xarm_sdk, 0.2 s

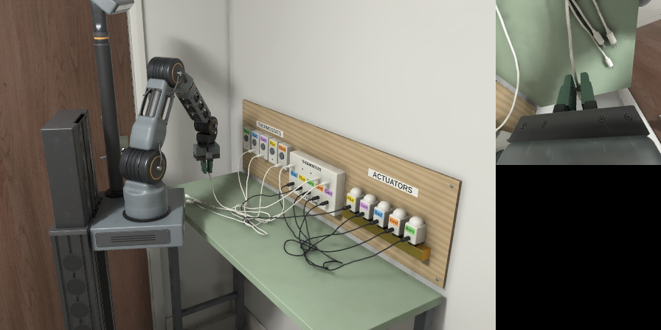R 266 343 128, -1 3 -100, -96 -27 0, 12. Base. Camera 246 -1516 837, 9 93 -35, 99 -10 0
arm.set_servo_cartesian([266.5, 343.0, 128.2, 179.8, 1.9, -74.5])
arm.set_gripper_position(104)
base.move(0.0, 0.0, 0.0)

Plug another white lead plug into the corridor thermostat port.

arm.set_servo_cartesian([306.2, 326.5, 144.1, 179.9, 1.9, -92.3])
arm.set_gripper_position(0)
base.move(-0.1, 0.0, 0.0)
